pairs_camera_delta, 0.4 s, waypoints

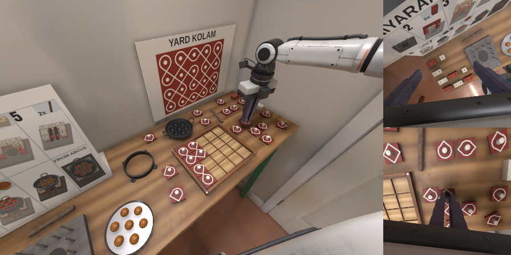R 228 -40 609, 0 70 71, 93 -27 27, 10. L -470 151 149, 0 71 71, 96 -19 20, 128. Base. Head -16 45. Camera 450, 0 -71 -71

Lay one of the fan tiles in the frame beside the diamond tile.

R: position x=-102 y=+64 z=-98 rotation rx=-0.2 ry=+0.1 rz=-0.1 grip=-10 | L: position x=+0 y=+0 z=+0 | base forward=+0 left=+0 turn_left=+0.0
